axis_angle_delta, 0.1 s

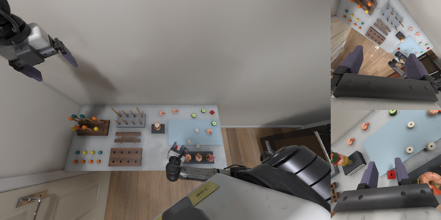R 219 -129 124, 53 -60 -60, -80 -58 -13, 40. L 593 134 637, 0 0 -100, 0 -100 0, 94. Base. Head -30 69. Camera 208 -28 926, 31 -18 -93, -50 -86 0

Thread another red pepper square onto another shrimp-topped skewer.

right position: 0.5 0.5 -3.9; rotation: 0.07 -0.26 -0.96 2.6
left position: 0.0 0.0 0.0
base: 0.0 0.0 0.0
